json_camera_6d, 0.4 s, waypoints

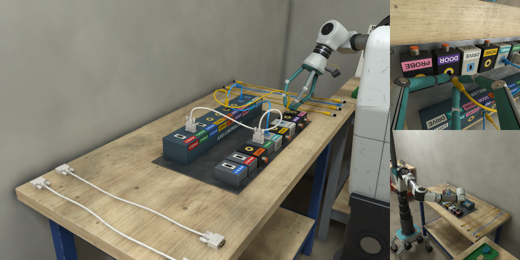R 349 -88 1277, -48 87 12, -77 -35 -54, 17, tips 0 -18 199, 10 8 201, -11 9 201. Base. Camera 532, 0 -91 -41
{"arm": {"position": [0.349, -0.088, 1.277], "rotation": [0.424, 0.356, -0.833, -0.767, -0.349, -0.539], "gripper": 0.017, "thumb": [0.000, -0.018, 0.199], "index": [0.010, 0.008, 0.201], "middle": [-0.011, 0.009, 0.201]}, "base": [0.000, 0.000, 0.000]}

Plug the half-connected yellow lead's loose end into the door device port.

{"arm": {"position": [0.349, -0.084, 1.278], "rotation": [0.424, 0.358, -0.832, -0.759, -0.361, -0.542], "gripper": 0.026, "thumb": [0.000, -0.019, 0.200], "index": [-0.020, 0.005, 0.190], "middle": [0.019, 0.006, 0.189]}, "base": [0.000, 0.000, 0.000]}
